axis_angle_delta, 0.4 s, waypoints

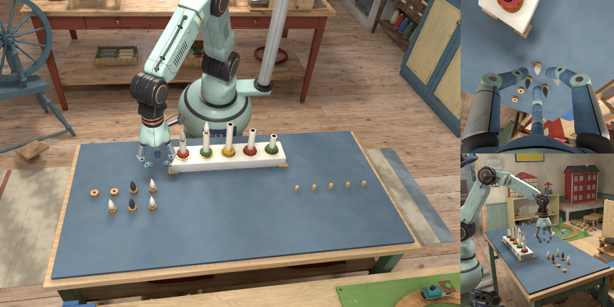R 402 -251 138, 0 1 -100, 100 1 0, 34, tips 0 -25 147, 21 12 146, -22 13 147. Base. Camera 1191 -202 913, -71 16 -69, 16 99 6

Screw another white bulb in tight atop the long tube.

position: 1.5 -2.2 -3.7; rotation: -0.02 0.00 1.00 33.3; gripper: 3.4; thumb: 0.0 0.0 0.0; index: 0.0 0.1 0.0; middle: 0.0 0.0 0.0
